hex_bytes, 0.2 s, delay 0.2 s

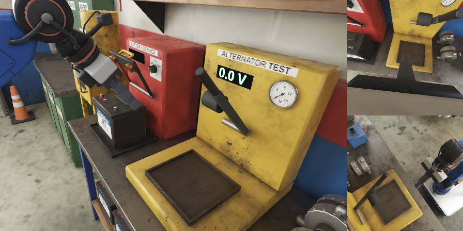R -94 246 510, 47 79 38, 62 1 -79, 0. Camera 1506, 2 48 88, 100 -4 0

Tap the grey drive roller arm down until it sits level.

9F394771E82391C7FAFFE
